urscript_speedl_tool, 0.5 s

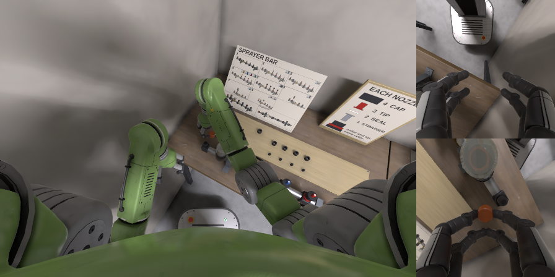R 8 678 383, 1 100 0, -88 1 -47, 20, tips 19 -18 146, 18 18 146, -18 5 141, -18 -5 142. L -150 642 202, -1 100 0, -100 -1 -1, 60, tips 18 38 147, 18 -38 147, -18 -38 147, -18 38 147. Base. Head 0 63. Camera 809, 0 89 45, 100 0 0

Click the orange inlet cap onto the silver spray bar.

speedl(in_tool([-0.012, 0.072, 0.011, 0.01, -0.01, -0.09]), a=5) # right
rq_move(245) # right
set_thumb([0.000, 0.000, 0.000]) # right
set_index([0.000, 0.000, 0.000]) # right
set_middle([0.000, 0.000, 0.000]) # right
set_ring([0.000, 0.000, 0.000]) # right
speedl(in_tool([0.000, 0.001, 0.000, 0.00, 0.00, 0.00]), a=5) # left
rq_move(135) # left
set_thumb([0.000, 0.000, 0.000]) # left
set_index([0.000, 0.000, 0.000]) # left
set_middle([0.000, 0.000, 0.000]) # left
set_ring([0.000, 0.000, 0.000]) # left
set_base([0.000, 0.000, 0.000])
set_head([0.00, 0.00])
